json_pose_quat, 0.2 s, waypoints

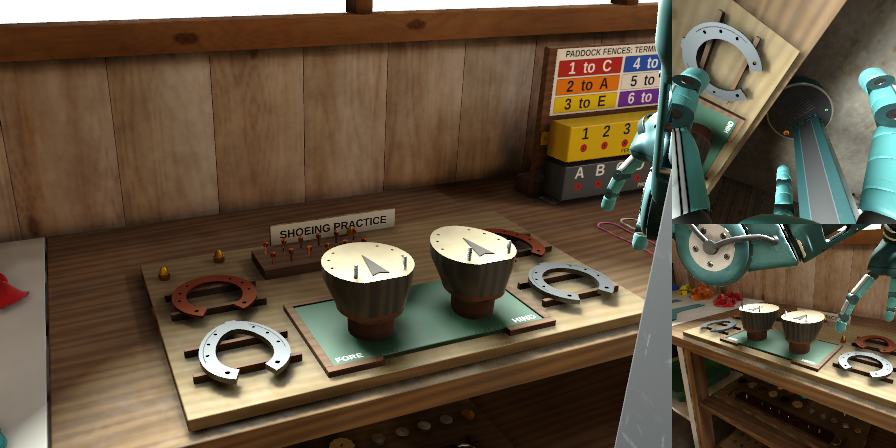R 480 -214 1046, 0 1 -100, -92 -39 -1, 148, tips 0 -84 153, 73 42 153, -73 42 153. Base. Camera -414 294 1417, 92 -5 -38, -5 -100 0
{"arm": {"position": [0.480, -0.214, 1.046], "rotation": [0.004, -0.833, 0.553, 0.000], "gripper": 0.148, "thumb": [0.000, -0.084, 0.153], "index": [0.073, 0.042, 0.153], "middle": [-0.073, 0.042, 0.153]}, "base": [0.000, 0.000, 0.000]}

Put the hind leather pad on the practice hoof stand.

{"arm": {"position": [0.485, -0.212, 1.044], "rotation": [0.001, -0.834, 0.552, 0.002]}, "base": [0.032, 0.001, 0.088]}
